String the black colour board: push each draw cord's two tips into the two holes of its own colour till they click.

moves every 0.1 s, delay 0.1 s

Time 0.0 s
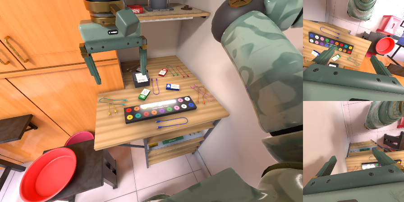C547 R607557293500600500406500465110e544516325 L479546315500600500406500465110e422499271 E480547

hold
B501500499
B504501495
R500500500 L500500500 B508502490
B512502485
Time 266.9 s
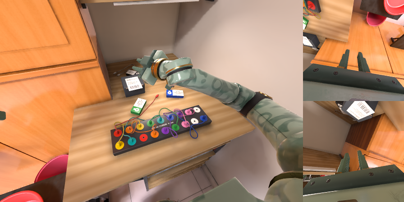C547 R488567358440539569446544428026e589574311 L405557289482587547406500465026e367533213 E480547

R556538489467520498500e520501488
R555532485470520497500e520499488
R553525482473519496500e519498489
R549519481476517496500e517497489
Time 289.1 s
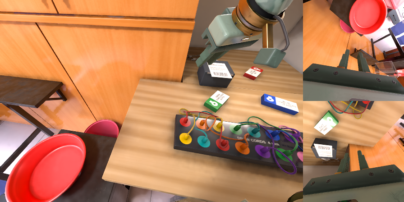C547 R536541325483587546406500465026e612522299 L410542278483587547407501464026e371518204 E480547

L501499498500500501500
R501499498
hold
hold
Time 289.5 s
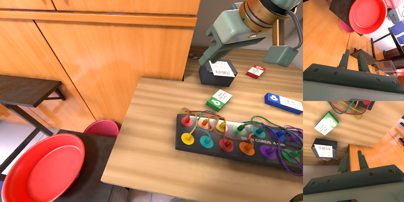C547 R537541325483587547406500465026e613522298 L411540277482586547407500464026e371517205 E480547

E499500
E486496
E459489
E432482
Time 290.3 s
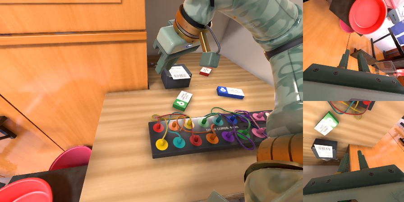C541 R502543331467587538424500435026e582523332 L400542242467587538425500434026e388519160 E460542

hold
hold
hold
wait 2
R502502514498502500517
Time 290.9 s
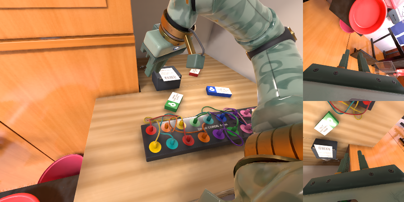C541 R499543331466587537426500433026e579524335 L400543239466587537427500432026e390519157 E458541

R504504529497502499500
R506506541499495496500
R507506546502486494500
R507507550505479492500
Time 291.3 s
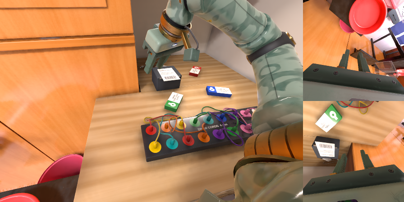C541 R500545344468589534429501430043e582529334 L400543239466587537427500432026e390519157 E458541

R507508553509475491500
R507508552512473490500
R507507550513473490500
R507506548514473489500
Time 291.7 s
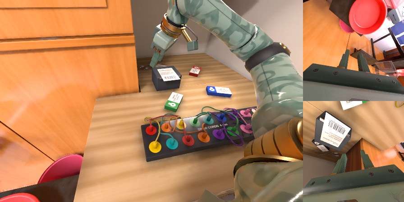C541 R503548365467588533460519410043e583535335 L400543239466587537427500432026e390519157 E458541

R506506546515474489500
R506505544515475488500
R506505542515475487500
R505505541515476486500
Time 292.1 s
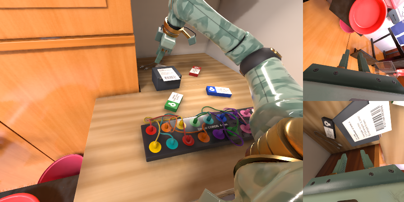C541 R505551385468586539499540409043e580538336 L400543239466587537427500432026e390519157 E458541

R504505541516476485500
R505504540516476484500
R505504538515477483500
R504504538515478482500
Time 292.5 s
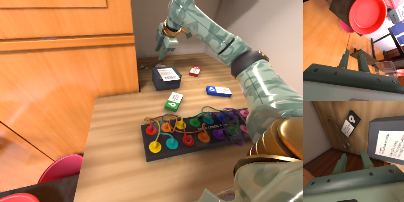C541 R507553402471584546539555426043e574540339 L400543239466587537427500432026e390519157 E458541

R504505537514478481500
R504505537513479480500
R504504536513480480500
R504505535512480479500
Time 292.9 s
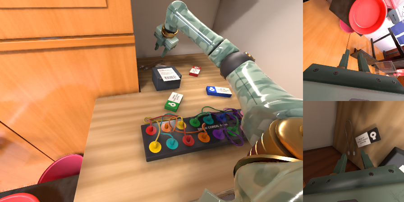C541 R509556418478581554573551454043e565542341 L400543239466587537427500432026e390519157 E458541

R504507535511481477500e476496504
R503509534510481476500e473494504
R503511532509483476500
R503516529507485477500
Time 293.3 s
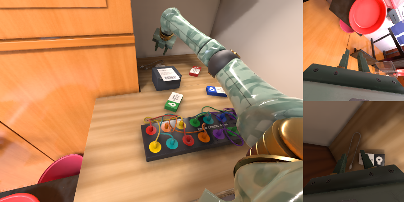C541 R510560433487578561595528484043e554540342 L400543239466587537427500432026e390519157 E458541

R502520526506488480500
R501522518503492485500
R500523509501496490500
R499519503
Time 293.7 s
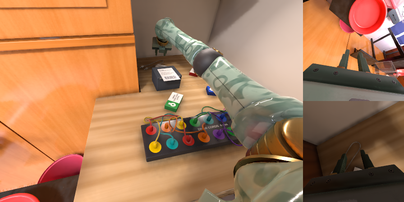C541 R511570442498577564600503499043e542540342 L400543239466587537427500432026e390519157 E458541

R499515501500500498500
R500508500
hold
hold
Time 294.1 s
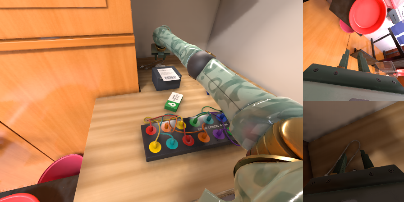C541 R511576443500577564600500500043e541542342 L400543239466587537427500432026e390519157 E458541

hold
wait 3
R500498499
hold
hold
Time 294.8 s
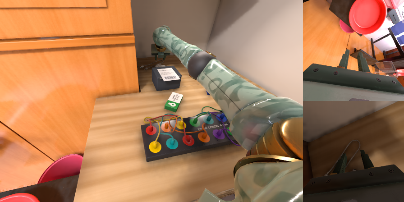C541 R511575443500576564600500500043e541542342 L400543239466587537427500432026e390519157 E458541

hold
R495507503500500500491
R491514506
R493515504
R498511501
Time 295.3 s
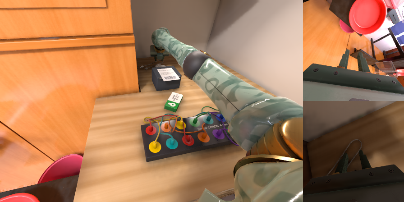C541 R508580444500577564600500500034e532540340 L400543239466587537427500432026e390519157 E458541

R502509500
R500506499
R499504499
R501504500
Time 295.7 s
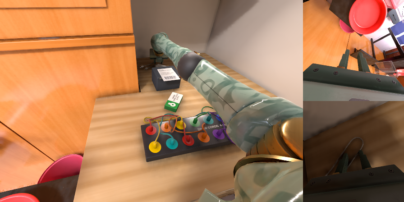C541 R508583444500577564600500500034e533542340 L400543239466587537427500432026e390519157 E458541

hold
L500500500
hold
R501502500500500499466
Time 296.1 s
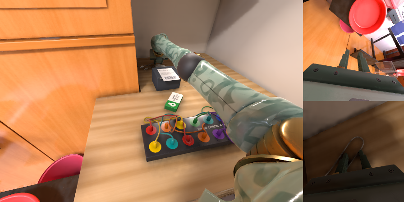C541 R508583444500576565600500500034e532542340 L400543239466587537427500432026e390519157 E458541

hold
hold
hold
hold
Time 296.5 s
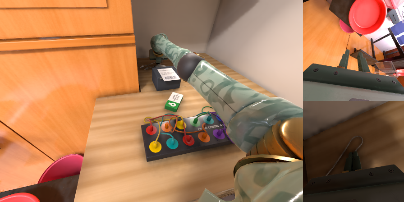C541 R508583444500576565600500500002e532542340 L400543239466587537427500432026e390519157 E458541

hold
hold
hold
hold
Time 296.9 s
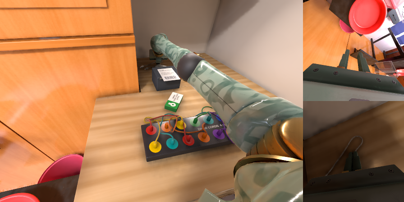C541 R508583444500576565600500500002e532542340 L400543239466587537427500432026e390519157 E458541

hold
hold
hold
hold
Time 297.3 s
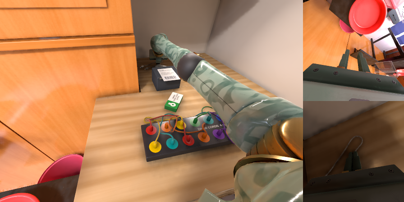C541 R508583444500576565600500500002e532542340 L400543239466587537427500432026e390519157 E458541

hold
hold
hold
hold
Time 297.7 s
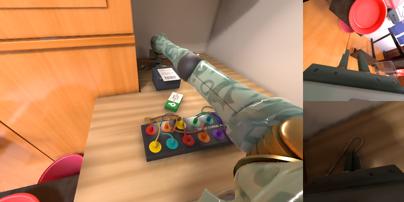C541 R508583444500576565600500500002e532542340 L400543239466587537427500432026e390519157 E458541

R505492499
R509481498
R514468496
R520462494
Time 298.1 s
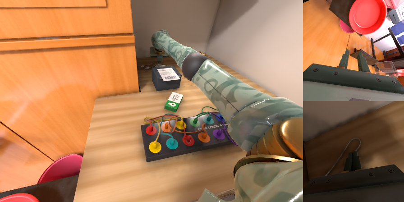C541 R511576444501576565600499500002e539541341 L400543239466587537427500432026e390519157 E458541

R530463495
R538469496499501501500
R545476496499504501500
R548482496498507500500
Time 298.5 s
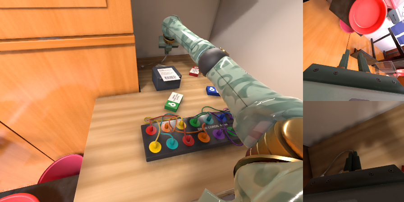C541 R526563442501577564600500498002e553539342 L400543239466587537427500432026e390519157 E458541

R550487493497509500500e527493497
R549490486496511500500e532497494
R543492475496511501500e540502492
R534493465496511501500
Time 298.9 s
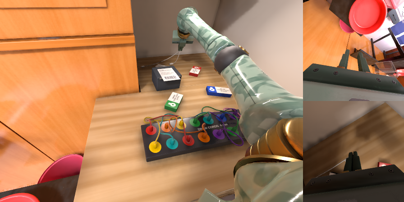C541 R546558437510579560599500484002e567538340 L400543239466587537426500432026e390519157 E458541

R524494457496512501500
R515495451496512501500
R507496449496511501500
R502496449496511501500
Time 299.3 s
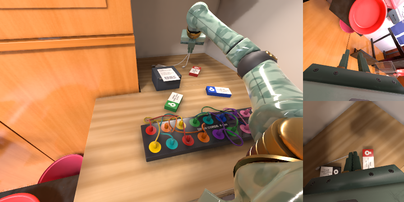C541 R554556417518582554595500468002e584539334 L399543239466587537427500432026e389519157 E458541

R499497448496512502500
R498497449496512502500
R497497450496511502500
R497497454496509502500
